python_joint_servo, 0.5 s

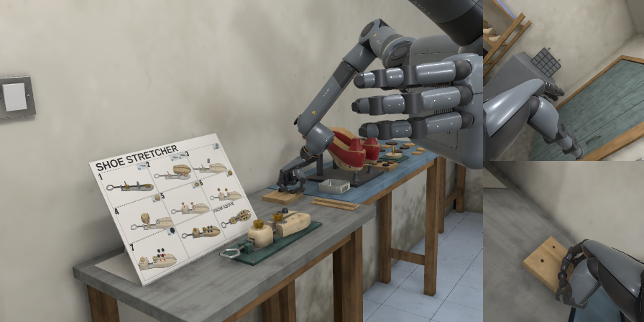R joints 55 114 -105 107 -148 21 -84, 346 -573 19, -1 -1 -100, 80 -60 0, 5, tips 17 30 107, 25 58 109, 6 44 70, -13 40 62. L joints 131 20 108 144 -45 -112 -36, 375 424 430, 88 -48 -5, -48 -88 1, 96, tips 17 13 122, 29 -106 123, 6 -107 125, -18 -107 121. Torso joints 693. Base. Camera 532 894 465, -1 -98 -22, -100 3 -6
right.servo_j([0.955, 1.995, -1.831, 1.871, -2.578, 0.361, -1.474])
right.gripper.move(0.005)
right.move_thumb(0.017, 0.030, 0.107)
right.move_index(0.025, 0.058, 0.109)
right.move_middle(0.006, 0.044, 0.070)
right.move_ring(-0.013, 0.040, 0.062)
left.servo_j([2.293, 0.352, 1.886, 2.509, -0.788, -1.951, -0.623])
left.gripper.move(0.096)
left.move_thumb(0.017, 0.013, 0.122)
left.move_index(0.029, -0.106, 0.123)
left.move_middle(0.006, -0.107, 0.125)
left.move_ring(-0.018, -0.107, 0.121)
torso.move(0.693)
base.move(0.000, 0.000, 0.000)

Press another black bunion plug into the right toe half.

right.servo_j([0.990, 2.130, -1.683, 2.023, -2.289, 0.586, -1.625])
right.gripper.move(0.000)
right.move_thumb(0.018, 0.035, 0.106)
right.move_index(0.024, 0.052, 0.106)
right.move_middle(0.006, 0.044, 0.064)
right.move_ring(-0.013, 0.041, 0.058)
left.servo_j([2.294, 0.348, 1.891, 2.508, -0.785, -1.945, -0.622])
base.move(0.000, 0.000, -0.001)
